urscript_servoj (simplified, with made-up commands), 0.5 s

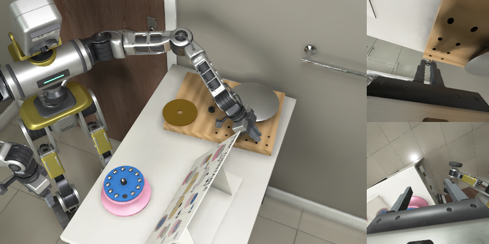R joints 127 43 -124 102 -65 79 117, 443 -210 173, 0 0 -100, -93 -36 0, 82. L joints 99 60 -116 67 66 -51 -117, 593 559 88, 48 42 -77, -67 75 -1, 14. Torso joints 406. Base. Camera 1226 -179 1307, -53 34 -77, 55 84 -1
right: servoj([2.2156, 0.7420, -2.1628, 1.7716, -1.1357, 1.3730, 2.0434])
right: rq_move(64)
left: servoj([1.7325, 1.0509, -2.0281, 1.1672, 1.1470, -0.8888, -2.0401])
left: rq_move(222)
set_torso([0.406])
set_base([0.000, 0.000, 0.0000])

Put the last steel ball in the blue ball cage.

left: servoj([1.8376, 1.2417, -1.9881, 1.7304, 1.0765, -1.2244, -1.7000])
left: rq_move(233)
set_base([0.000, 0.000, -0.0002])
